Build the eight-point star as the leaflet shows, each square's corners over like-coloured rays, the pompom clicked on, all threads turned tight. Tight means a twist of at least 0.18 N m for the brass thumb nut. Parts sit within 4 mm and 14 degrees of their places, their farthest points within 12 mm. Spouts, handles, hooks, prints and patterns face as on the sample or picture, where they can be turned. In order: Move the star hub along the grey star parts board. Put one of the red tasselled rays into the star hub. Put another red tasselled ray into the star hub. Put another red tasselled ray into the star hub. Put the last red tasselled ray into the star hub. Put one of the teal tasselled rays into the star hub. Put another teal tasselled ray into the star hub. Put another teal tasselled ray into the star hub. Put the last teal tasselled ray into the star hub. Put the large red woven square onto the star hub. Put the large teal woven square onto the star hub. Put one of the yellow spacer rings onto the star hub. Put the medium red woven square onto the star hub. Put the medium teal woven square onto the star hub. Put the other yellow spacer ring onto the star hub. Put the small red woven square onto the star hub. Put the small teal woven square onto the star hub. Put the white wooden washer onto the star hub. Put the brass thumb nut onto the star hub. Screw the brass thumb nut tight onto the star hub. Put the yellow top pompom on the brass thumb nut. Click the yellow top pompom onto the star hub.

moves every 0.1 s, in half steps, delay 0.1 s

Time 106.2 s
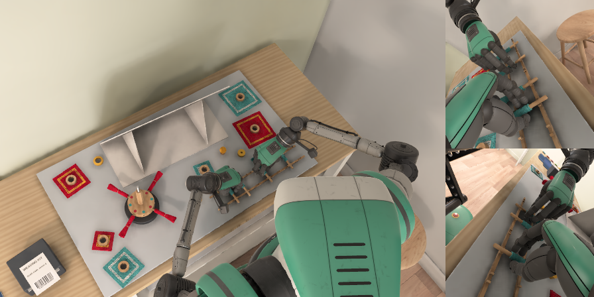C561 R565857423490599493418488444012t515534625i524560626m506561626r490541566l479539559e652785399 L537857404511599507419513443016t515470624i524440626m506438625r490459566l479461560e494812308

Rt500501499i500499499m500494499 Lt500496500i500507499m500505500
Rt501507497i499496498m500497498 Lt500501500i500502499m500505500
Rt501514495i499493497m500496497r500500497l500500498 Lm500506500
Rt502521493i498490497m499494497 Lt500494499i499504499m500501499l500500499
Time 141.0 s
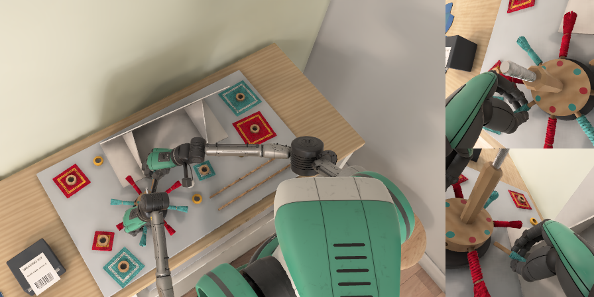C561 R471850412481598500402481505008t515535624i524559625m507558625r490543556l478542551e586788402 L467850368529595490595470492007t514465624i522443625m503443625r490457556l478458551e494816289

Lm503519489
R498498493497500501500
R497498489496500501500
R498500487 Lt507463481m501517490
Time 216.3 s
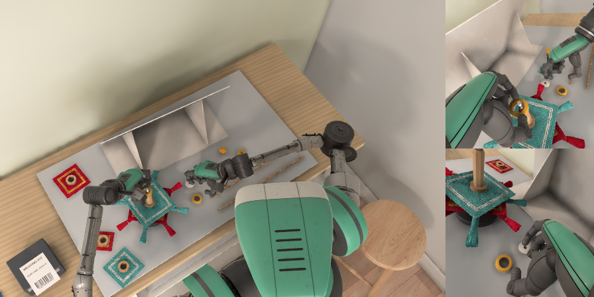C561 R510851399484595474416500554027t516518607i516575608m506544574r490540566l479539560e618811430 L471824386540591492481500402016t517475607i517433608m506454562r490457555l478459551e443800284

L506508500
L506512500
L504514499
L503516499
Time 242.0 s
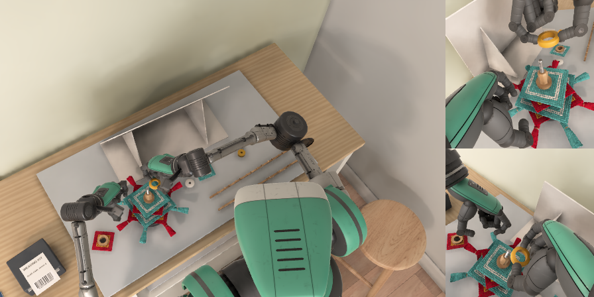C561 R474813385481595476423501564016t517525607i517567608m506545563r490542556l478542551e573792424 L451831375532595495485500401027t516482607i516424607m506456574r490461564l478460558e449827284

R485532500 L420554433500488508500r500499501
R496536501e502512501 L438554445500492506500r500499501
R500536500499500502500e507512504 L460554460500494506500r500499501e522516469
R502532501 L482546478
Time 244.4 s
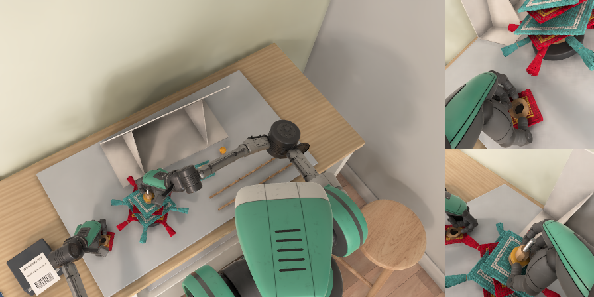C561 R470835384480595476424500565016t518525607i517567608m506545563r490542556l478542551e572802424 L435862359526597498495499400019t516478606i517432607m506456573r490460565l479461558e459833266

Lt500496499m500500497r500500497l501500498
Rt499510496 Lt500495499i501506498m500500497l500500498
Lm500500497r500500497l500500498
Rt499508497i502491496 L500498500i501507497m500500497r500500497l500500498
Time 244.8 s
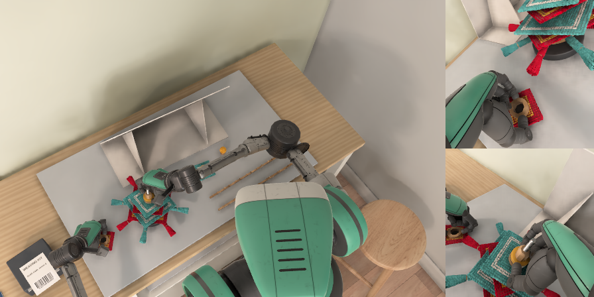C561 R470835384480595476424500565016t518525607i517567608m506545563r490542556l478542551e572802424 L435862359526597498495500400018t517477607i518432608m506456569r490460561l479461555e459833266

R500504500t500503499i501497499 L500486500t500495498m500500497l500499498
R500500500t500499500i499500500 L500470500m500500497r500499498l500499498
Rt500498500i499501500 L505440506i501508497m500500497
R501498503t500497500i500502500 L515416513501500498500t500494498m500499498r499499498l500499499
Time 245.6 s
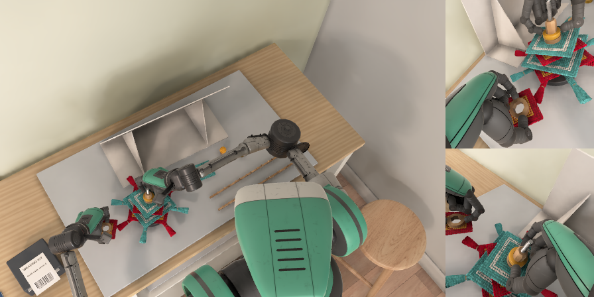C561 R471833385480595476424500565023t518520607i517571608m506545563r490542556l478542551e572801424 L441841364526597498494500400018t517476607i517432608m506455563r490459557l478459551e454826269

R532448531t499500499i500502499m500499507l500499503 L558392543503504499500t500493497i502510496
R543474543501500498500m500500505r500500503l501499505 L558396543501504498500t500492497i502511496
R560508557m500500504r500500502l500499504 L557412545t500491497
R573532567503500499500r500500502l501499504e592518529 L560436548
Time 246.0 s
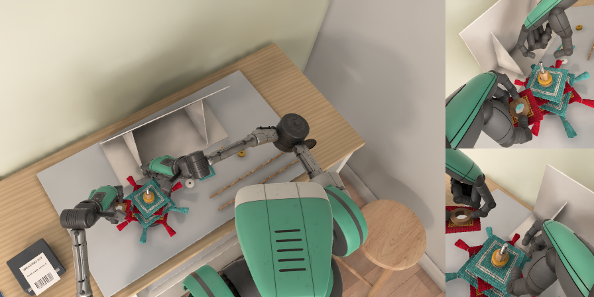C561 R477823391480595477424500565026t516518606i516575607m506543572r490540562l478540556e578797427 L453819372526596497491500400018t517476607i518432608m506455563r490457556l478459551e447820281

R583546576503500499500m500500501r500500502e607522527 L566462550503502499500i501511495
R587548578503500497500r500500502e610522518 L567484548
R587550578r500500502e613524508 L554504540
R586546579503500497500e611516499 L538514527
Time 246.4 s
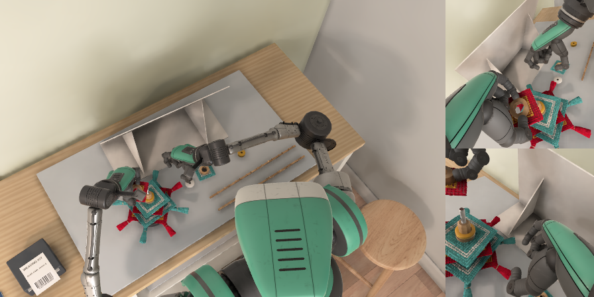C561 R493831406481596478424500565026t516518606i516576607m506543574r490540565l479539559e599802432 L466811382526596497490500401018t517476607i517432608m506455563r490457556l478459551e445820296

R585548577 L519526512
R580546571501500496500 L507532504
R562548555501500496500 L502534501
R543548537 L500534500
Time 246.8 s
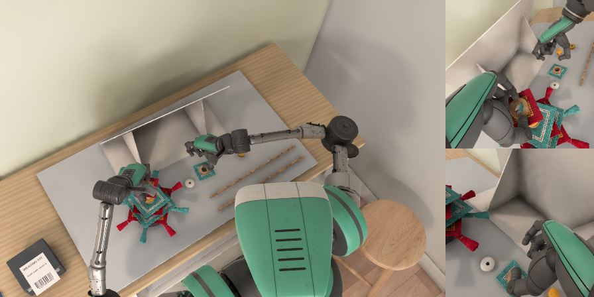C561 R510841421482596480424500565026t516518606i516576607m506543574r490540566l479539560e621805430 L471815386526596498490500401018t517476607i517432608m506455563r490457556l478459551e446822298

R520542517 L500530500
R507532504 L498524499
R501520498 L499514497
L501506498
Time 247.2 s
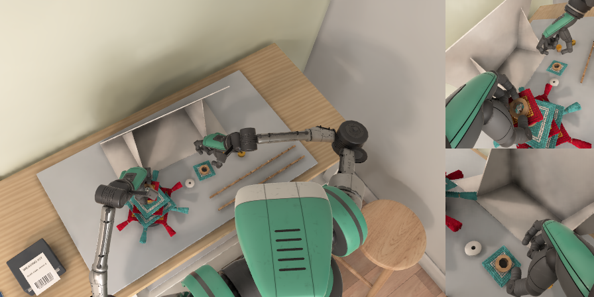C561 R515849426483597480424500565026t516518606i516576607m506543574r490540566l479539560e627808428 L471821386527596498490500401018t517476607i517432608m506455563r490457556l478459551e447824295

hold
hold
R497510495 L500504500
R495522490502498501500 L502510501500502500500
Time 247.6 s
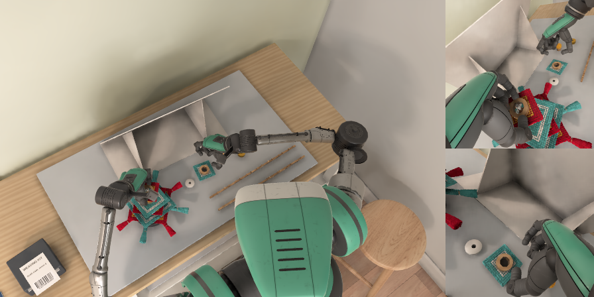C561 R515850426483597480424500565026t516518606i516576607m506543574r490540566l479539560e627808428 L471822386527596498490501401018t517476607i517432608m506455563r490457556l478459551e447824294

R493536483 L503514499
R491542481e489512501 L501516498
R495538484 L501518498
R496528492t500502500i500498500 L500520500
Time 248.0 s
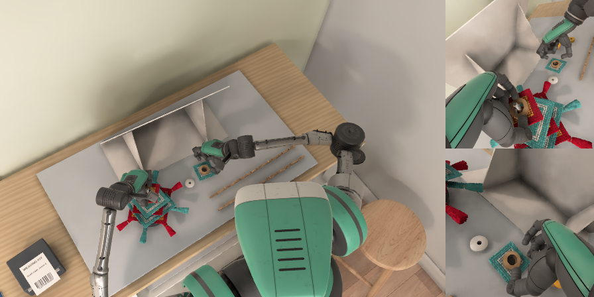C561 R514857423483597481424500564026t516518606i516576607m506543574r490540566l479539560e626810428 L471825386526596497489500401018t517476607i517432608m506455563r490457556l478459551e447825293

R499522497t501504500i501495500 L500524500
R500518500 L500526500
Rt501503500i501495500 L501522498
R501504498t500502500i500496500 L501514498
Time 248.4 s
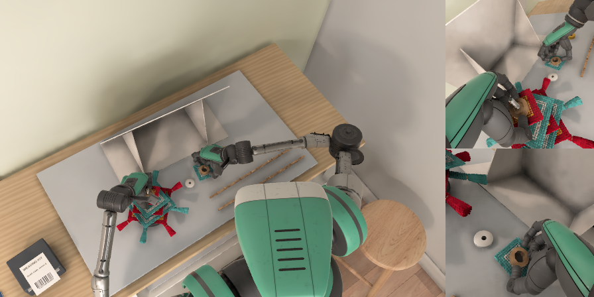C561 R513862422483597481424500565021t517521606i517571607m506543574r490540566l479539560e625812428 L471830386527596498489500401018t517476607i517432608m506455563r490457556l478459551e448827291

Ri500496500 L500508500
Rt500499500i500498500 L500504500
Rt500504499i501495498m500500498r500501498l500501498 Lt499490496i502512494
Rt500509497i501491496m500500497r500500497l500500497
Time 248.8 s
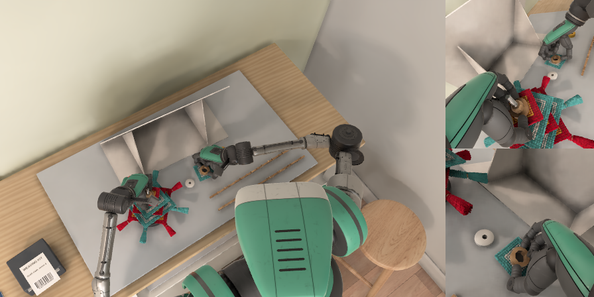C561 R513862422483597481424500565019t517522606i517568607m506543574r490540566l479539559e625812428 L471831386526596498489501401018t517476607i517432608m506455563r490457556l478459551e449827290

Rt500510497i501491496m500500497r500500497l501500497 Li502512495
Rt501511497i502489496m500500497r500500497l501500497
R499500502t500507498i501492498m500500497r500500497
Rt500504499i501494499m500500497r500500497l500500498
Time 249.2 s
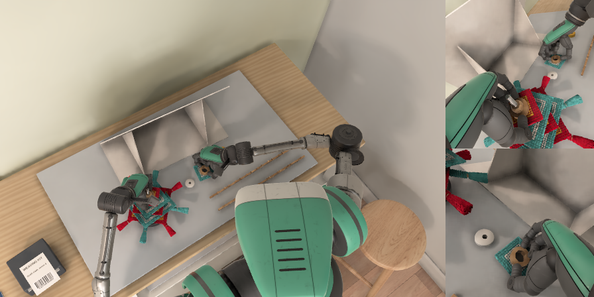C561 R514862422483597481424500564017t517523607i517568607m506543570r490540562l479539556e625812428 L471831386526596498489501401018t517476607i517432608m506455563r490457556l478459551e449827290

R499498502t500506498i501492498m500500497r500500497l500500498 Lt500493497i502509496
R499486502t500507497i501491497m500500497l500501498 L500500500t500497499i501503499
R498466499t500506498i501493497m500500497r500501497l500501498 L500498500t500501500i500499500
R488436490500498500500t500504498i501494497m500500497l500501498
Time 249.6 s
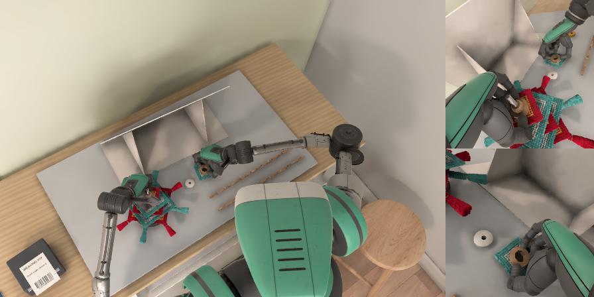C561 R514861422483597481424500565017t517524607i517568608m506543566r491540559l479540553e625812428 L471831386526596498489500401018t517476607i518431608m506455563r490457556l478459551e449827290

R477414480500494500500m500501498 L500496500t499503500i499498500
R456404461500490500500r499501499l500501499e447466517 L498486499t499503500i499498500
R439402447500486500500i501494498m500501499e423464518 L492474500t499506500i499494500m500500502r500501501l500501501
R427402439498484499500e408464513 L485452502t500504500m500501506r500500503l501502503
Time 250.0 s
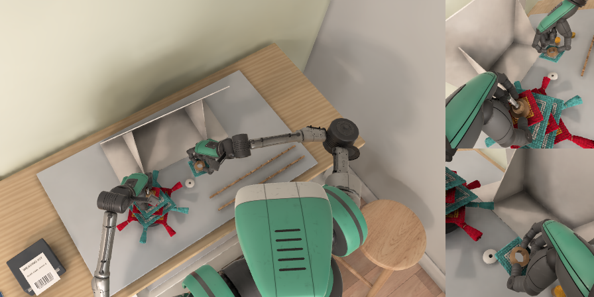C561 R507844417484597480421500561017t517524607i517568608m506544563r490541557l479541551e620807430 L471829386526596498489500401023t516480607i517429608m506455563r490457556l478459551e448827291

R426404437498484499500r500502499l500501500e403462507 L477436501m500500506r500501504l501502505
R426404435499484502500 L461438498500502500500t501500500m500500506r500503504
R428408435499484502500 L444458493t500499500m500500505r500503504
R427414437500484500500 L420482487499506502500m500501504r500502504l500500502
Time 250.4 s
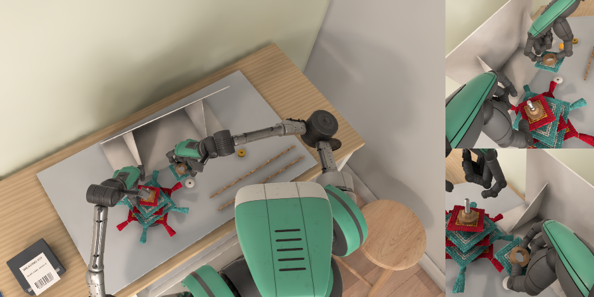C561 R493824404487597478414500551017t517524607i517568608m506545563r490543556l478542551e601799432 L465818385526596497488500401028t516483607i516424608m506456570r490460561l479461556e447823295

R427428437500486500500 L404500480499508502500r500500502
R428452435e411462470 L402510480499508502500m500500501r500500502l500500502
R429474438t499504498i501493497e424474470 L412510481m500500501
R443496449t499505498e438486472 L437508487499504502500r500500502l500500502
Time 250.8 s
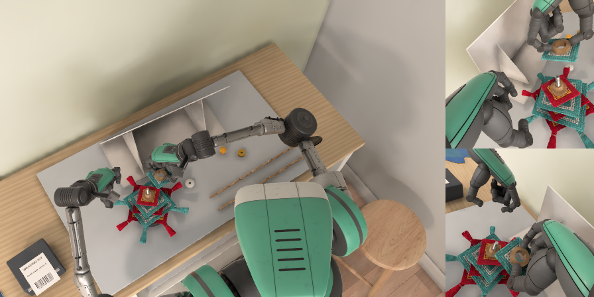C561 R478812391489597477410501544017t517524607i517568608m506545563r490543556l478542551e581792428 L446818382526597496483500401027t516482607i516424608m506456574r490461564l479461558e446820295

R459512464t499506498i501492497e458502480 L461504492r500499501
R477522480499500502500t499505498e478506489 L482500498r500499501
R490530493t500504498i501494498
R499536497
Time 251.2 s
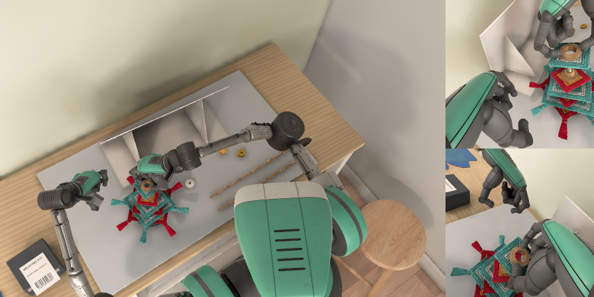C561 R470814384489597477410500544017t517524607i517568608m506545563r490543556l478542551e571790423 L438819381525597495482500402027t516482607i516424608m506457574r490460566l478461560e445819295

R503536499 L503500499498500499500
R502532501
R500528500
R500516500
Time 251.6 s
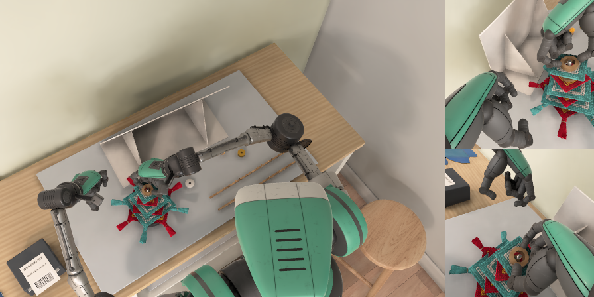C561 R470821384488597477410500544017t517524607i517568608m506545563r490543556l478542551e572794424 L438819381525597495482499402027t516482607i516424608m506457574r490460566l478461560e445819295

hold
hold
hold
R500502500500492500500
R500504500500486500500
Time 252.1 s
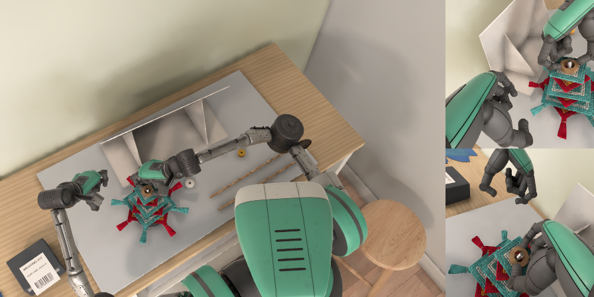C561 R470823384488597477410500544017t517524607i517568608m506545563r490543556l478542551e572795424 L438819381525597495482499402027t516482607i516424608m506457574r490460566l478461560e445819296

R500508500500486500500
R500510500500488500500
R502512501500492500500
R502514501
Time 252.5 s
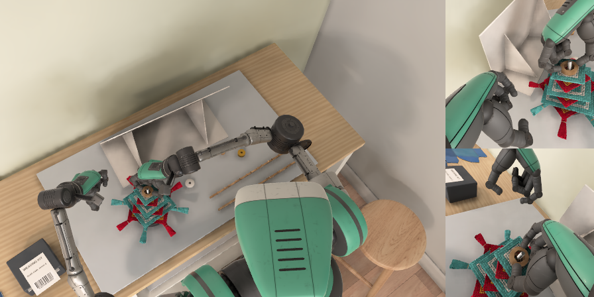C561 R470824384491597476407500536017t517524607i517568608m506545563r490543556l478542551e573797424 L438819381525597495482499402027t516482607i516424608m506457574r490460566l478461560e445819296

R502516501
R500518500t499504498i501493497
R498516499
R500510500
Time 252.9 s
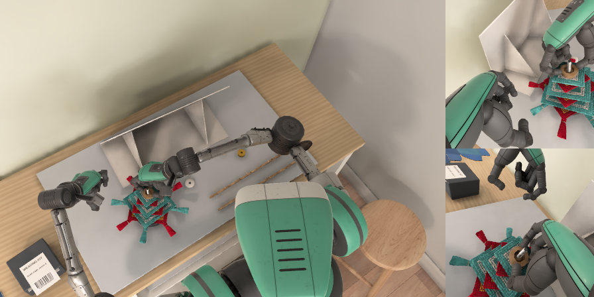C561 R470827384491597476406500535017t517524607i517568608m506545563r490543556l478542551e573799425 L439819381525597495482499402027t516482607i516424608m506457574r490460566l478461560e445819295

R500510500
Rt499505498i502491496
Rt499507498i502490496
Rt499508498i502489496
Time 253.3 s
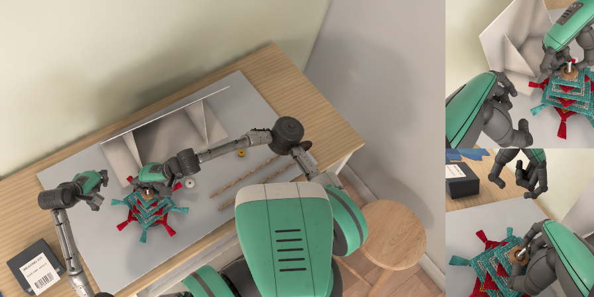C561 R470828384491596475406500535017t517524606i517568608m506545563r490543556l478542551e573799425 L439819380525597495482499402027t516482607i516424608m506457574r490460566l478461560e445819295

Rt499506498i501491497
R500502500t500502499i501497499
R500500500t500499500i500501500
Rt500498500
R500498500t499497500i499502500
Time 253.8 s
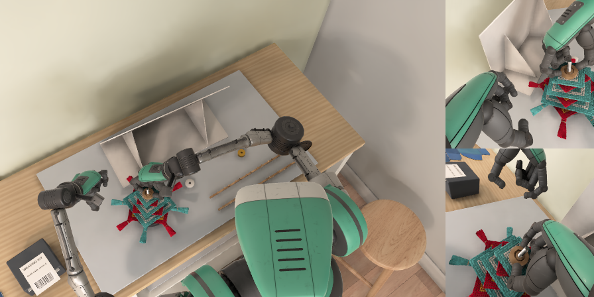C561 R470828384491597475406500535018t518524606i518569608m506545563r490543556l478542551e573799425 L438819381525597495482499402027t516482607i516424608m506457574r490460566l478461560e445819296

R501486503t499497500i499503500
R504470508t499495500i499506500m500500502r500499501l500499501e502478501
R506446514m500499506r500499502l500500503
R512436521t500500501i500501500r500498506l500499504
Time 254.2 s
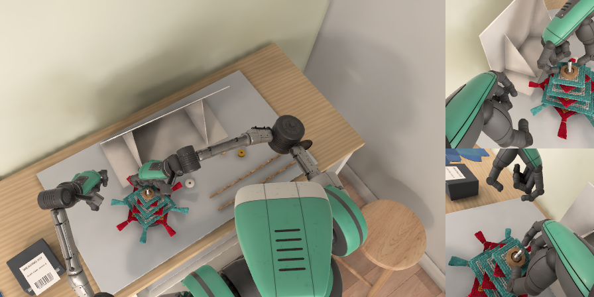C561 R471824385491597476406500535025t516519606i516574608m506544564r490542556l478542552e574797425 L438819381525597495482499402027t516482607i516424608m506457574r490460566l478461560e445819295

R523454528t500501500m500500506r500499504l501498506
R533488535501502498500m500500506r500497504
R550526547501504498500r500498503l500500502
R564556556500506500500r500499503l500500502
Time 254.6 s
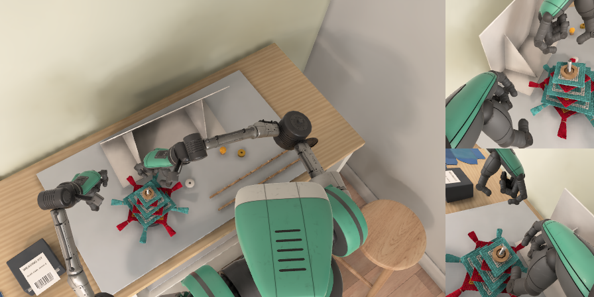C561 R476818391491597476406500535024t516519606i516574608m506544572r490540562l478540558e578794427 L438819381525597495482499402027t516482607i516424608m506457574r490460566l478461560e445819295

R574574563500506500500m500500501e594540527
R578580566500506500500e599536518
R578580566501506498500r500501501
R577578562501506498500r500501501
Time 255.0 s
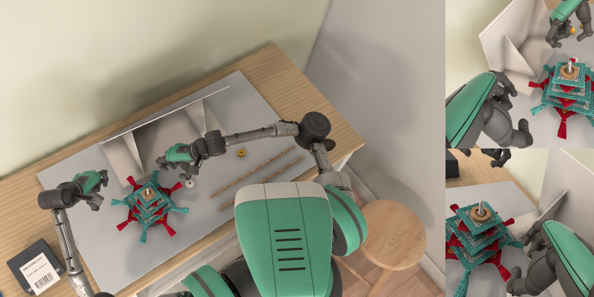C561 R490832405489597477408500540024t516519606i516574608m506544574r490539564l478540559e596801432 L438819381525597495482499402027t516482607i516424608m506457574r490460566l478461560e445819296

R564578549r500501501
R546570533501504498500r500500501l501499500
R522556515
R508540502
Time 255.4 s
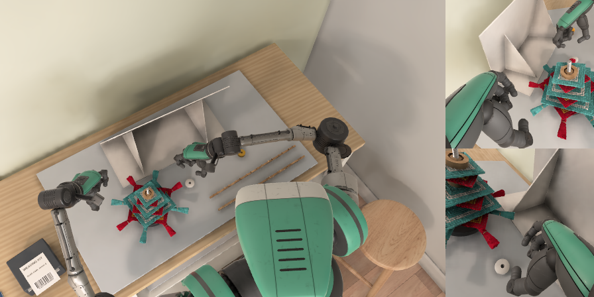C561 R501846413489597477409500542024t516519606i516574608m506544574r490540566l478539559e612808431 L439819381525597495482499402027t516482607i516424608m506457574r490460566l478461560e445819295

R499520497
hold
R500500500
hold
R501500498
R500510494
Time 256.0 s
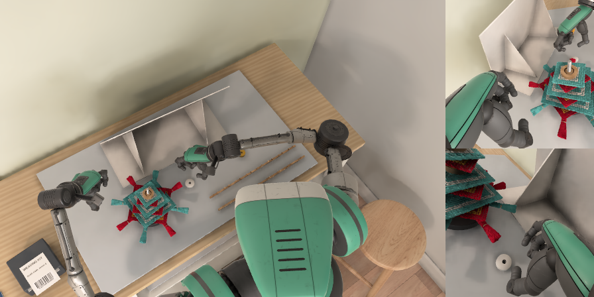C561 R502851413490597477410500543024t516519606i516574608m506544574r490540566l479539559e613810431 L438819381525597495482499402027t516482607i516424608m506457574r490460566l478461560e445819295

R499522489499500502500
R497536482e498512499
R496544478
R497540482
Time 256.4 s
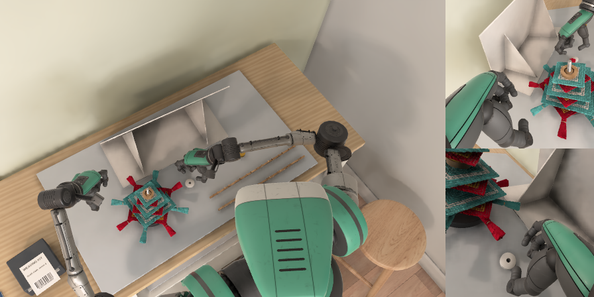C561 R502854412489597477410500543024t516519606i516574608m506544574r490540566l479539559e613812430 L438819381525597495482499402027t516482607i516424608m506457574r490460566l478461560e445819295

R499530491t500502500i500497500
R501522496t501504500i501495500
R501518498i501495500
Rt500503500i500495500
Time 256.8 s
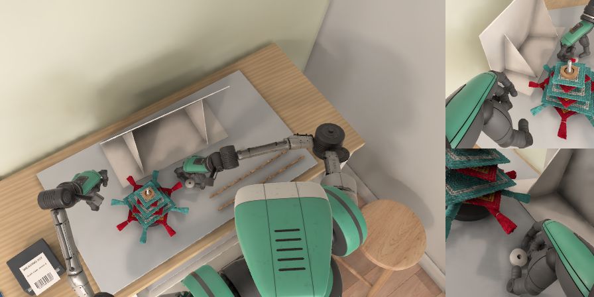C561 R501862409489597477410500543021t517521606i517571608m506544574r490540566l479539559e612815430 L438819381525597495482499402027t516482607i516424608m506457574r490460566l478461560e445819296

R500504500t500503500i500495500
Rt500503500i500495500
Rt500499500i500499500
Rt500502499i501496498m500500499r500500499
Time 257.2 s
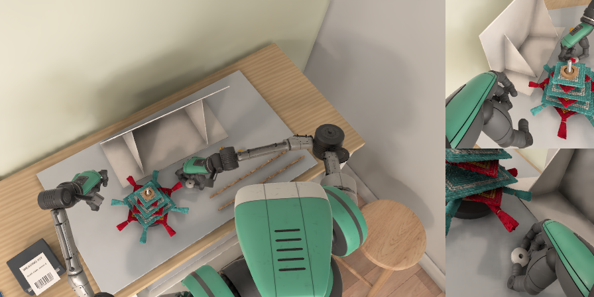C561 R501863409489597477410500543015t517524606i517566608m506544574r490540566l479539559e612816430 L438819381525597495482499402027t516482607i516424608m506457574r490460566l478461560e445819296

Rt500507498i501492496m500500497r500500497l500500498
Rt501510497i502490495l501500497
Rm500500497r500500497
Rt501509497i502490497m500500497r500500497l501501497
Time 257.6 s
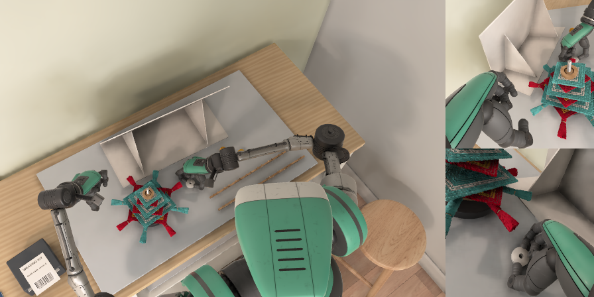C561 R502863409489597477410500543014t517525606i518565607m506544571r490540563l479539558e612816430 L438819381525597495482499402027t516482607i516424608m506457574r490460566l478461560e445819296

Rt500506498i501494498m500500497r500500497
R500498500t500507497i501492497m500500497r500500497l500500498
R500488500t500508496i501491496m500500497r500500497l500500498
R500470500t500507497i501491497m500500497l500500498
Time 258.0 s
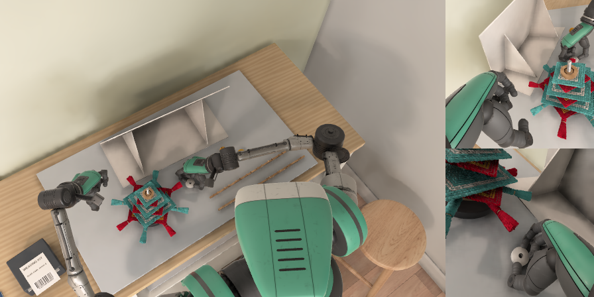C561 R502863409489597477410500543013t517526607i518565608m506544567r491540560l479539554e613816430 L438819381525597495482499402027t516482607i516424608m506457574r490460566l478461560e445819296

R498442499t500504498i501495499m500500497r500501498l500501498
R495416496497500501500e493464508
R488394490m500501498l500501499e482454509
R481382486r499501499l500501499e470450509
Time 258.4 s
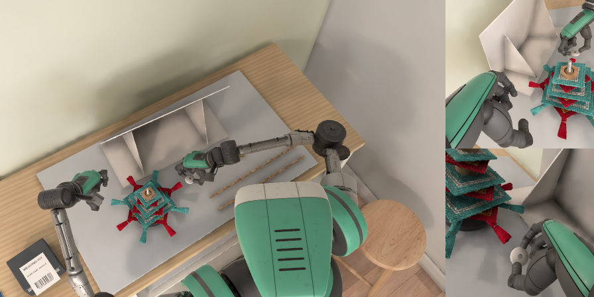C561 R501851409488596476410500543013t517526607i518565608m506544564r491540557l479540552e612812431 L438819381525597495482499402027t516482607i516424608m506457574r490460566l478461560e445819296

R472382476e453452508
R462388469e440452504
R446398458t500504497r500502499l500501499e421454498
R435410448e409452490 L500498500
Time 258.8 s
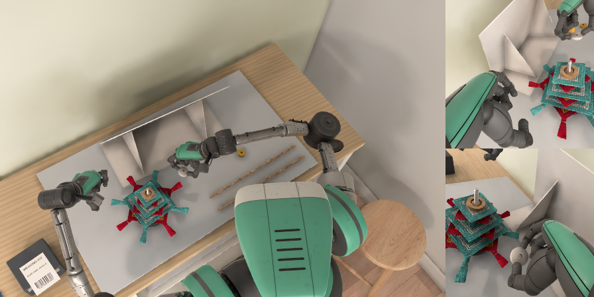C561 R495827404489596476410500543014t517526607i518565608m506545563r490541557l478541551e603802432 L438819381525597495482499402027t516482607i516424608m506457574r490460566l478461560e445819296

R425428439e401458482
R420438435e401458473
R425456439
R435472446t500505497i501493498
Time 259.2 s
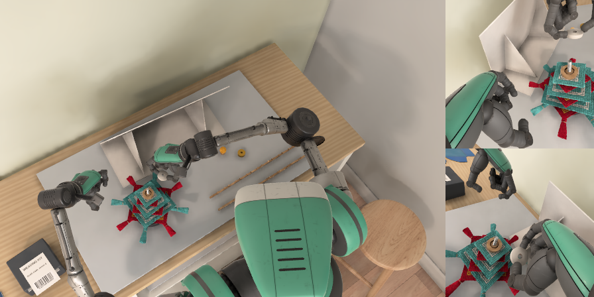C561 R479813391489596476410501543014t517526607i518565608m506545563r490543556l478542550e584792429 L438819381525597495482499402027t516482607i516424608m506457574r490460566l478461560e445819296

R453482462t500506496i501492497
R470490476t500505497i501493498
R487496489t500504497i500495498
R495498496
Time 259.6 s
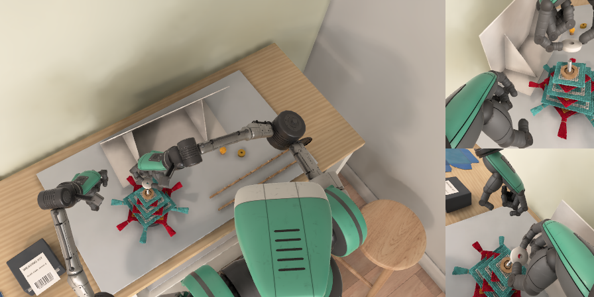C561 R471810385490597476410501543014t517526607i518565608m506545563r490543556l478542550e572789423 L438819381525597495482499402027t516482607i516424608m506457574r490460566l478461560e445819296

hold
hold
R501508498497500497500
R501516498493500489500
